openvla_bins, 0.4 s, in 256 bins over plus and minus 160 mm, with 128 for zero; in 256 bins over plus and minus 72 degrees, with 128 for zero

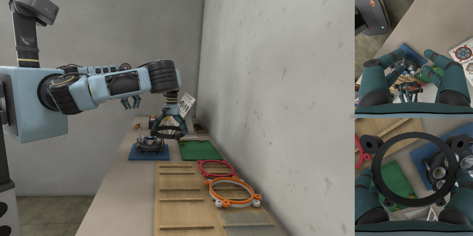R -36 61 951, -5 97 22, -94 -12 31, 112, tips 19 -79 123, 19 81 122, -19 81 122, -19 -79 123. L -273 -69 1169, 14 99 6, 66 -14 74, 36, tips 18 26 130, 19 -26 131, -19 -26 131, -19 26 131. Base. Camera 422, 5 -97 -23

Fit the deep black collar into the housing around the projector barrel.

74 122 158 129 101 121 255 128 128 128 128 128 128 128 128 128 128 128 128 128 128 128 128 128 128 83 128 128 128 128 128 128 128 128 128 128 128 128 128 128 128
